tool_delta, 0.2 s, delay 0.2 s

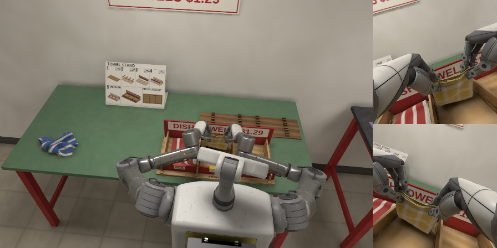R 241 1191 1139, -31 87 38, 10 -37 92, 2, tips 16 36 135, 25 52 135, 7 55 135, -11 52 132. L 143 1192 1151, 40 87 30, -11 37 -92, 1, tips 16 -37 135, 27 -53 135, 6 -55 136, -11 -52 131. Base. Camera 1363, 1 70 72, 100 -1 0

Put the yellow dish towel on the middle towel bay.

R498492504500500500498t503523492i497491496m499494497r500499500 L499508504500500500499t503477492i496511495m499507496r500500500 B500500500
